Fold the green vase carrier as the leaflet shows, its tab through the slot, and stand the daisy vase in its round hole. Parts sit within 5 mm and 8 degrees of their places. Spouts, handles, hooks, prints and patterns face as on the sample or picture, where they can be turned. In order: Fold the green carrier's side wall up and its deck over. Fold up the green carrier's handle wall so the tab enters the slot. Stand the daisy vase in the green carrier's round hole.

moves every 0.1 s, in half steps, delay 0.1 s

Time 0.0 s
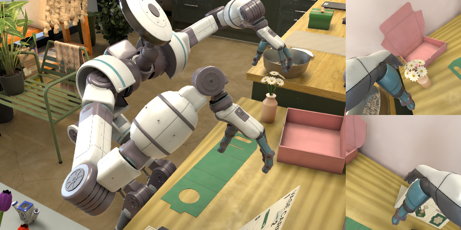C532 R550666462500600500584499446119t521486652i530630654m506630655e440677439 L605668622500600500416500554119t521513652i530370654m506370654e559652743

hold
R500496500 L500496500
R500486500e496484501 L500488500e498486501
R498474501e491468502 L498476501e495470503
R498464501e489456501 L498466501e490454506
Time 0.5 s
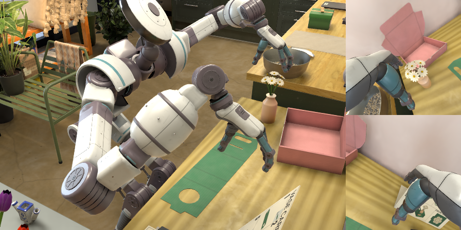C532 R550663462500600500584499446119t521486652i530630654m506630655e439673439 L605665622500600500416500554119t521513652i530370654m506370654e558649743

R498458501e493454502 L498456501e488442505
R500448500e497450503 L500448500e486430505
R501446498e497448503 L501446498e486428505
R500458500e495456503 L501458498e488440505
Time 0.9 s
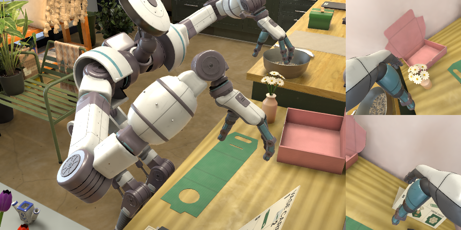C532 R550654462501600500584499446119t521486652i530630654m506630655e439665440 L605656623500600500416500554119t521513652i530370654m506370654e556638744

R500464500e493462502 L500466500e491452504
R500466500e495464503 L500466500e491454504
R500464500e495464503 L500464500e491452504
R500464500499500498500e495462503 L500464500e491452504
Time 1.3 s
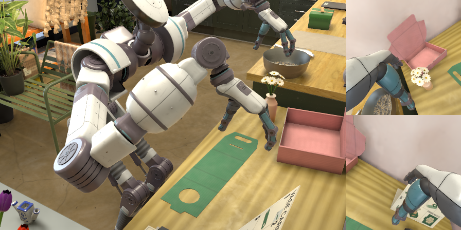C532 R550646462500600500584499446119t521486652i530630654m506630655e438656440 L605648623500600500416500554119t521513652i530370654m506370654e554626744

R500466500e495466503 L500466500499500498500e491456504
R500466500500500500500e497464503 L500466500e491454504
R500460500e497456503 L500460500e491446502
R500456500e495452503 L500458500e491440502
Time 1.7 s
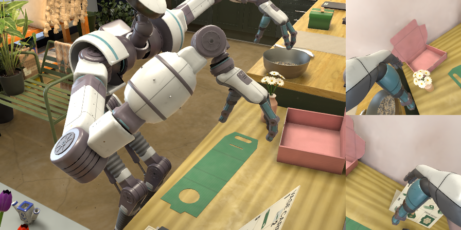C532 R550638462501600499584499446119t521486652i530630654m506630655e437648441 L605640623501600499416501554119t521513652i530370654m506370654e552615745

R500452500e497452503 L500452500e489436501
R500454500e497452503 L500452500e489436501
R500458500e495454505 L500458500e491440502
R500458500e493452504 L500460500e491440502
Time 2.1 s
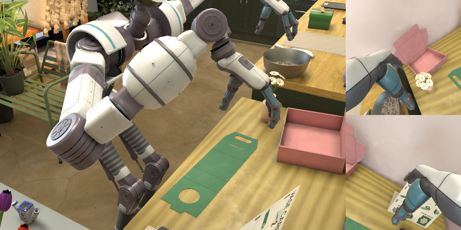C532 R550628462501600499584499446119t521486652i530630654m506630655e437637442 L605630623501600499416501554119t521513652i530370654m506370654e550601745

R500454500e493448504 L500454500e487432501
R500458500e491450504 L500456500e489434501
R500462500e490452506 L499460498e490434499
R500466500e488454505 L501466498e490434499
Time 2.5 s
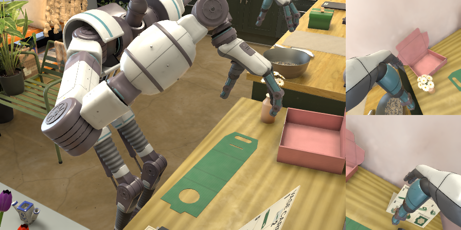C532 R550618462501600499584499446119t521486652i530630654m506630655e435624443 L605619623501600499416501554119t521513652i530370654m506370654e547584745

R501476498e486458506 L501476498499500502500e492440500
R502490499e491474504 L502488501e494460500
R502502499 L502498501e496484499
R502506501502500501500 L502504501502500501500e502502499
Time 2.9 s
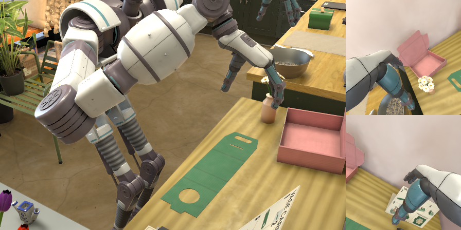C532 R550615462501600499584499446119t521486652i530630654m506630655e433618444 L605616623500600499416500554119t521513652i530370654m506370654e545575746

Le502502499
R500494500500500500500 L500496500
hold
B499499499
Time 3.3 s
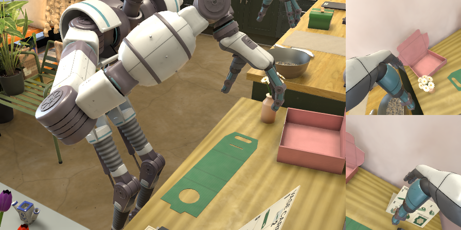C532 R550616462500600500584500446119t521486652i530630654m506630655e433619444 L606617622500600500416500554119t521513652i530370654m506370654e546575745

B493496493
B483491483
B471485471
B460480460
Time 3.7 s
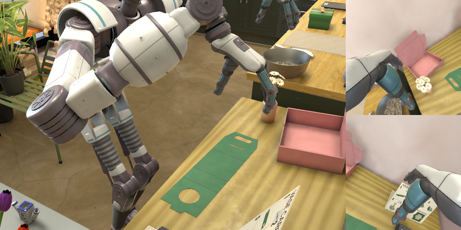C532 R542616459499600500582500443119t521486652i530630654m506630655e426619444 L602618617499600500418499557119t521513652i530370654m506370654e545575743

B451475452
B446473447
B443472444
B443472443
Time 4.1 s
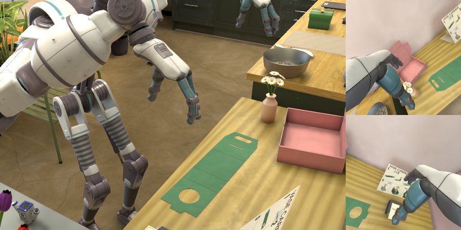C532 R485615448500600500572500430119t521486652i530630654m506630655e367618453 L571616594500600500428500570119t521513652i530370654m506370654e537574726

B446473446
B452476451
B459480459
B468484468
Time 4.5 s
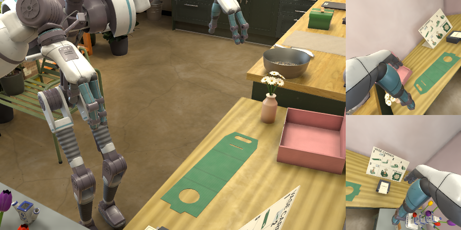C532 R440615446501600500562499421119t521486652i530630654m506630655e329619465 L545616579500600500438500579119t521513652i530370654m506370654e531574716

B480489479
B492495491
hold
hold
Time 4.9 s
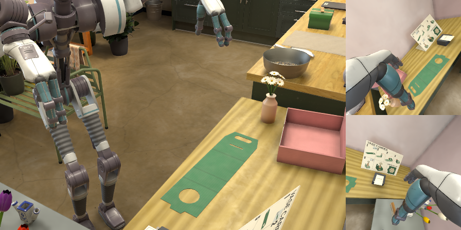C532 R423615447501600500558499418119t521486652i530630654m506630655e308619474 L535616575500600500442500582119t521514652i530370654m506370654e527574711

hold
hold
hold
hold
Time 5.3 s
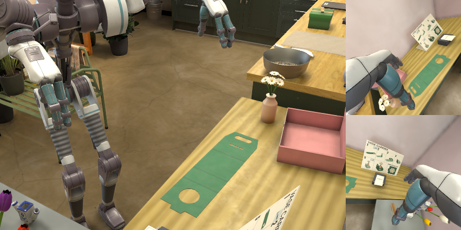C532 R424615447500600500558500418119t521486652i530630654m506630655e309618474 L536616575500600500442500582119t521514652i530370654m506370654e527575711

hold
hold
hold
hold
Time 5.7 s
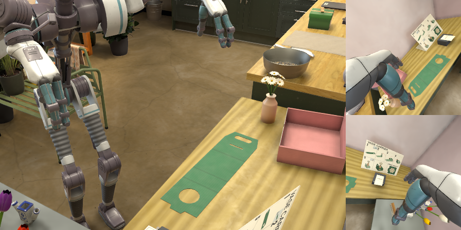C532 R425615447500600500558500418119t521486652i530630654m506630655e309619474 L536617574500600500442500582119t521513652i530370654m506370654e527575711

Li499500500m500506500
Li496500500m500535495
Li494500499m501565470
Li493500499m502563449
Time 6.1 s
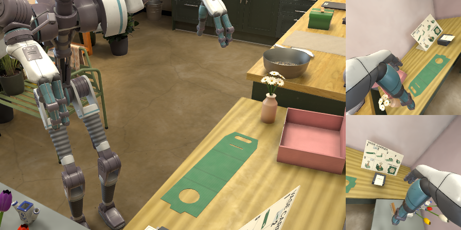C532 R424615447500600500558500418119t521486652i530630654m506630655e309618474 L536616575500600500442500582111t521514652i527371654m506392652e527575711

Lm503538447
Lm502513467
hold
Lm500501496
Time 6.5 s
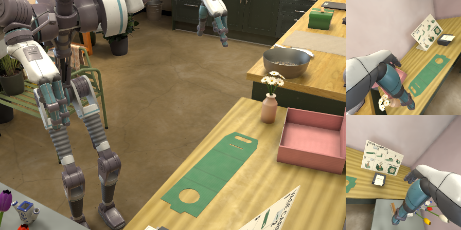C532 R424615447500600500558500418119t521486652i530630654m506630655e309619474 L536616575500600500442500582085t521514652i522370653m508445595e527575711

hold
R502502501t500501500i500499500m500499500 L500502500t500499500i500505502
R522524504504508499500t500504501i500496501m500496500 L512524501t500496501i500511502
R551554510509520498500t500507501i500493501m500492500 L529556506t500493502i500514502
R567568512511524499500t500508501i500493501m500490500 L538574506498500499500t500491501i500513500
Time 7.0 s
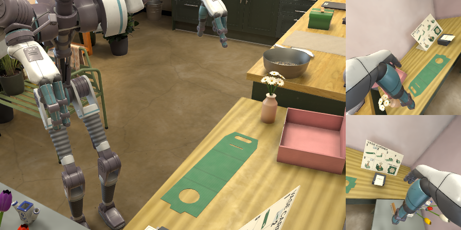C532 R427619447501600502554501416118t521489652i530627654m506628654e313621473 L537620575500600500442500582079t522511652i522379655m508446593e528580711

R567560512509522498500t500507500i500495500m500495500 L536570506t500489501i500510500
R557552511507520498500t500502500m500500501 L529560506t500489500i500510500e513580506
R557560511509522496500t500506501i500497500m500498500 L521566506499502498500t500490500i500511495e496528514
R563568513512526495500t500501500i500499500m500499500 L519576505t500491499i501511489e485480517
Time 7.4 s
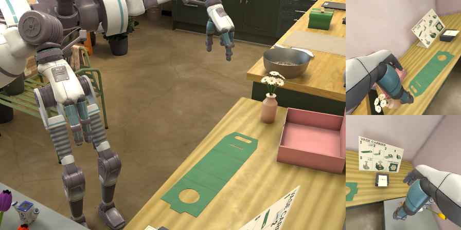C532 R441632450504600509540507408105t522496653i530620655m506622655e325626471 L545635576500600499443501582058t522498654i522393655m508446593e531596713

R571578515511528497500m500501499 L520586503t500491499i502510484e488476513
R575576514511528497500t500506501i500496501m500499500 L522590502t500491495i503509485
R579576513511528497500t500499500i500499500m500498500 L526592505t501490488i502509491
R577578515511528497500 L523592506498500499500t502489482i501504496
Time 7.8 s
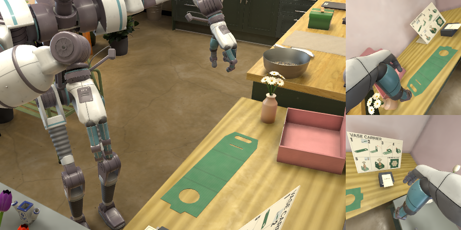C532 R454645453509598516523514404101t522499653i530618655m506621654e336632471 L548651576501600499443501582041t522488652i524407639m508446593e529593714

R574576516509528496500i500502499e565520505 L522588504t502491484i500503499
R572576518509528496500e561514506 L520586503t501491491
R571576520512528495500 L520588503498502499500t500497497
R568580523512528495500 L522590504t500498499
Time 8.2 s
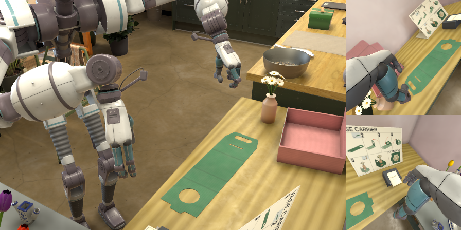C532 R473664457516596523500523403100t522498653i530618654m506619655e355640473 L553672578501600499444502583024t524474634i525412635m508446593e531598713

R563578536511528497500 L522590504498500499500
R555574550511526497500e550524514 L522588504t500498500
R545574564511526497500e540520513 L522588504t500498500i500502500m500500499
R535568568509526496500 L522588504499500498500t500500501i500500501
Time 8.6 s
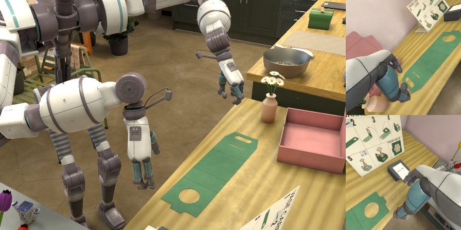C532 R486681466523593528481532407101t522498653i530619654m506619655e366646476 L558692578501600498444502583023t524472633i525412635m508446593e533607712

R534570574509526496500e535538522 L520588503t500499500i500501500
R534570574511526497500e533524517 L520588503498500499500i500499500
R529558562509522496500e529520514 L520574503
R520544547507516498500 L514558504m500500501
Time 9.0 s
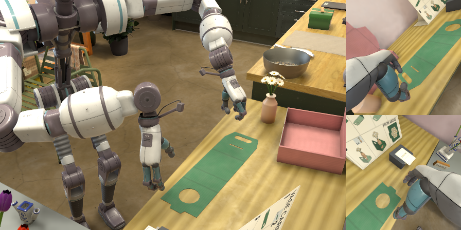C532 R493694480530591529467539414101t522498653i530619654m506619655e372651479 L562709579501600497444503583021t524471633i525413635m508445592e533616710

R509526527504508499500 L508530502
R504506509 L502508501
R500498500
hold
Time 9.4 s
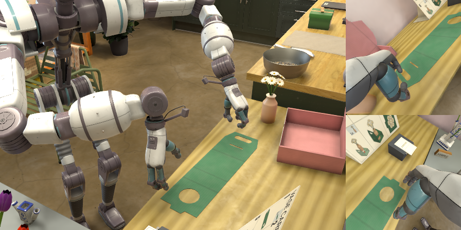C532 R496700487534589530461542418101t522498653i530619654m506619655e375655482 L564717579501600497444503583021t524471633i525412635m508446593e533621709

L500502500
L500516500
L501534498
L501546498499502498500
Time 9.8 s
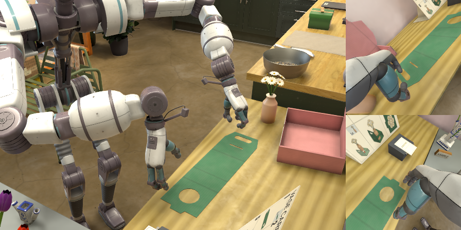C532 R496700487534589530461542418101t522498653i530619654m506619655e375655482 L564719579502600497444503583021t524471633i525412635m508446593e533624709

L502546501
L502542501
L501534498500500500500
L501528498
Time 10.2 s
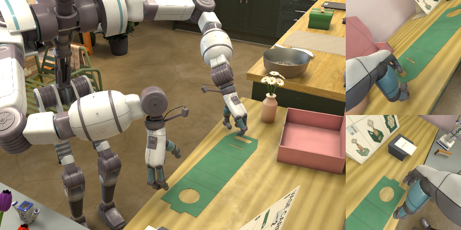C532 R496700487534589530461542418101t522498653i530619654m506619655e375655482 L564728579502600496445504583021t524471633i525412635m508446593e533631708

L502522501
L500514500
L500514500i500501500
hold
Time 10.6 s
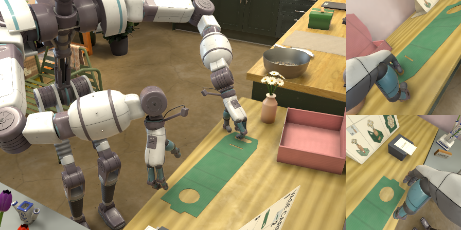C532 R495700487534589530461542418101t522498653i530619654m506619655e375655482 L564731579503600497445504583021t524470632i525412635m508446593e532633708

Lt500501502i500501501
Lt500500502
Lt500497501i500504500
Lt500496501i500505500
hold
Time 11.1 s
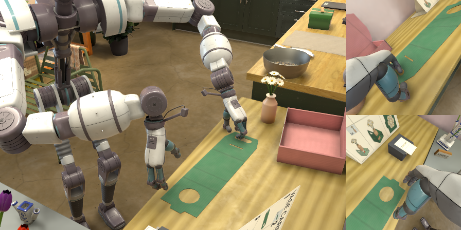C532 R495700487534589530461542418101t522498653i530619654m506619655e375655482 L564731579502600497445504583020t524470632i525414635m508446593e533632708

Li500504501
Li500504501
Lt500497501i500504501
Lt500497501i500505501
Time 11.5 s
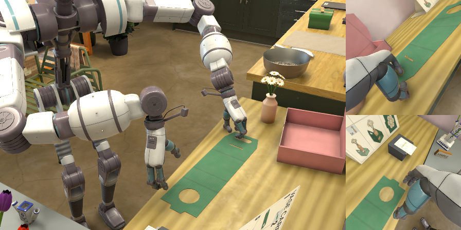C532 R495700487534589530461542418101t522498653i530619654m506619655e375655482 L564731579502600497445504583015t524468632i526418635m508446593e533632708

Lt500496501i500505501
hold
Lt500496500i500505500
Lt500501500i500502500
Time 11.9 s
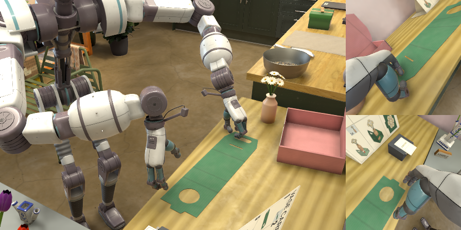C532 R495700487534589530461542418101t522498653i530619654m506619655e375655482 L564731579502600496445504583010t524465633i526423635m508446593e533632708

Lt501497499i501504498m500500498
Lt501491497i502509496m500501496
Lt502485495i503514493
L499514502m500500496
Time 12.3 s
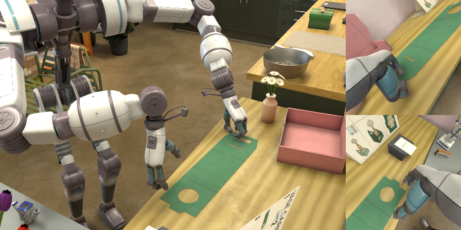C532 R495700487534589530461542418101t522498653i530619654m506619655e375655482 L564731579502600496445504583009t524464632i527423635m508446591e533632708

Li502515493m500500496
Lm500500496
Lm500500496
hold
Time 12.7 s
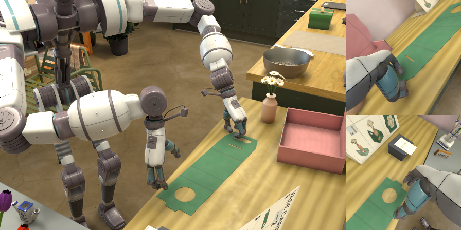C532 R495700487534589530461542418101t522498653i530619654m506619655e375655482 L564731579503600496445504583009t523464633i527423635m508446586e532632708

L504498501506500508500m500500496
R502500501 L504478501516498519500
L505466497516500523500m501500496
R498498499 L505466495515500521500
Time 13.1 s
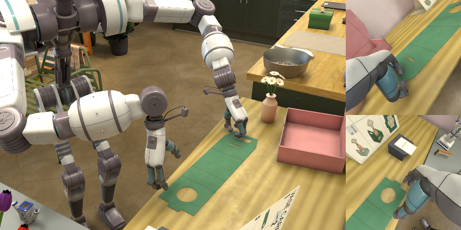C532 R496700487534589530461542418101t522498653i530619654m506619655e375655482 L564729579496600502445496583009t524464634i526424635m508446582e533633707

L503472497514500518500t502485493m500499498
R498500499 L505474495512500518500
R500500500 L508478494512500518500
R500500500 L510480494512500518500
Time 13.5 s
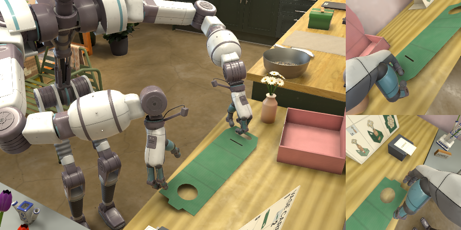C532 R495699487534589530461542418101t522498653i530619654m506619655e375655481 L565722578480597512447479582009t524464634i526424635m509445579e535637701

L510480494512500516500
R498500499 L510480494512500516500
L505486495509500511500
R498500499
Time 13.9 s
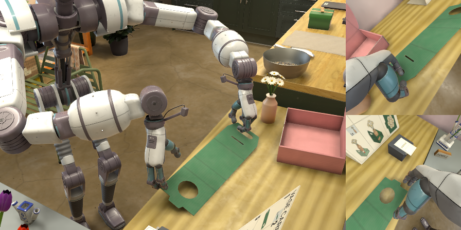C532 R495699487534589530461542418101t522498653i530619654m506619655e374655481 L566718578470593520450467580009t524464634i526424635m509445579e536641697

hold
hold
hold
R500500500
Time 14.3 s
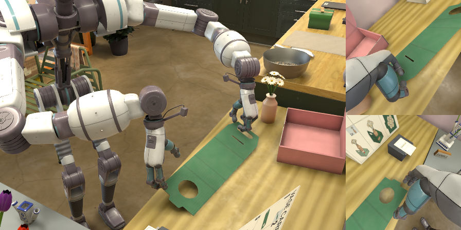C532 R495699487534589530461542418101t522498653i530619654m506619655e374655481 L566717577468592522450464579009t524464634i526424635m509445579e536642695

R500502500
R497520503502502501500
R492546506502504501500
R492562508500504500500
R498564508 L500500500
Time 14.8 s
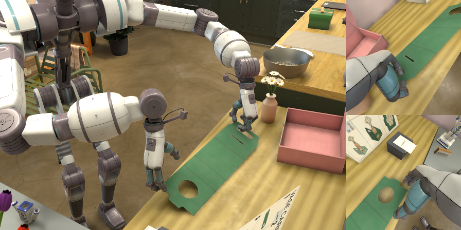C532 R494703488534589530460543419101t522498653i530619654m506619655e373657482 L566717577468592522450464579009t524464634i526424635m509445579e536642695

R505554512500502500500
R510542515
R512524518
R512510518
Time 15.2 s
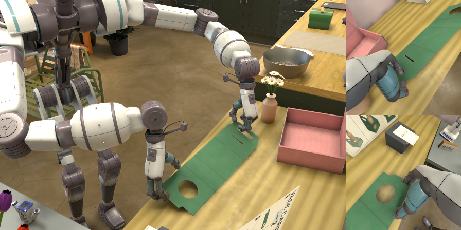C532 R495715490534589530459543420101t522498653i530619654m506619655e374662484 L566717577468592522450464579009t524464634i526424635m509445579e536642695

R509500513498500501500 L498504499498502491500
R505498505493500502500 L496510501494502478500
R505488505490500506500 L494510500494504469500
R506478510488500507500e524472496 L491508502495504465500
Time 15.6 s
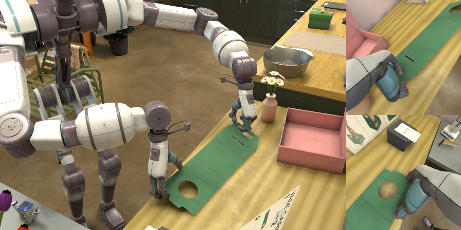C532 R497716492533590527458540418101t522498653i530619654m506619655e377662485 L566719577478596520448472581009t523464634i526424635m509445579e536639699

R510464515486500506500e535444487 L490506499495504464500
R517452521485500508500i500498501e545418481 L487506501497502466500
R526434534485498508500i500497501e562392484 L488502499502502471500
R533418544483498510500e577370492 L490498497506502477500
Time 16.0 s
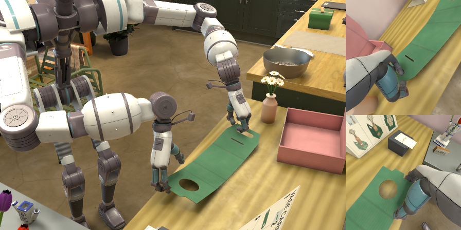C532 R498709495529594518456530415101t522498653i530620654m506619655e383651483 L565720578501598518445485582009t523464634i526424635m509445579e535637701

R540414552483500510500e589360508 L493492494509500482500
R546420560485500510500i500497501e595358524 L494488492512500487500
R552428568485498510500e600362542 L496482493513500489500
R553438572485498510500e603384557 L495482495513500491500
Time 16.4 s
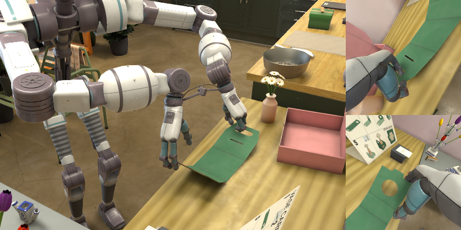C532 R506693505523597506455517412101t522498653i530619655m506619655e401623484 L564718577515596524444488582009t524464634i526424635m509445579e535640699

R553448572485500508500e594422565 L497482497
R551460570488500507500i500499500e582474564 L500486500
R549474565490500506500e566518555 L502484501499500502500
R544492558495500505500i501500499e557528551 L500490500497500503500
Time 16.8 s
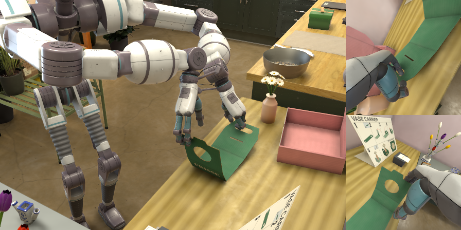C532 R518680521517598495454503411100t522498653i530617655m506619655e424608500 L564714576518594529443486581009t523464634i526424635m509445579e536642697

R531530539e539532538 L501496498495500505500
R516572519498500499500e519546522 L502504501495500505500
R499602502i500501500e500584506 L501516502492500506500
R494604492e490592499 L503522503490500508500
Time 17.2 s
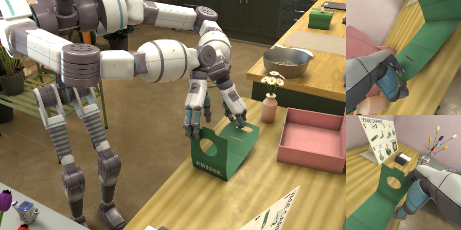C532 R524690528515599492454500411100t522498653i531617654m506619655e429619505 L564714576515596525444487582009t524464634i526424635m509445579e535639699

R492594490e485592500 L505532505484500512500
R492578492i499500500e485578502 L506540508479500515500
R493566494e487556503 L506548510476500518500
R497550497 L506548510476500518500t503484492i503514494m500499499
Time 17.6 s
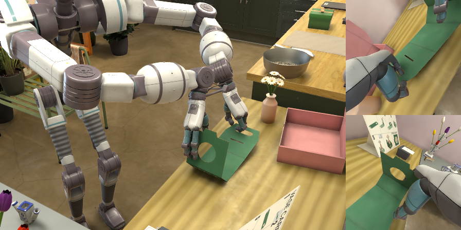C532 R522708526515599492454500411102t522498653i530621654m506620654e427635506 L564722577506599513445492583009t524464634i526424635m509445579e534635704

R500512492505498495500i500497501 L507532506484500512500
R501476490512496493500i500496501m500498500
R499442481517496492500i500495501m500497500 L499500498
R493422471519494491500e459450452
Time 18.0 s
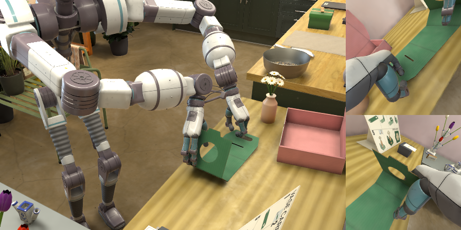C532 R522709525517598496455504411101t522498653i530619654m506619654e425635504 L565728578499600504445496583009t525464634i528425636m509444578e534634705

R488412468517496492500i500501500m500500501e460416450
R482412466512498495500m500501500e464414457
R476420460507500498500e461438462
R470432450507500498500
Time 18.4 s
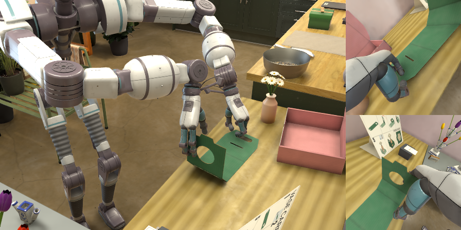C532 R520692519522597507458516411100t522498653i530618655m506618655e417621494 L565727578499600504445496583009t525464633i528424636m509444578e534633705

R461450438507500498500
R451468429
R446482425504500499500
R448490426504500499500
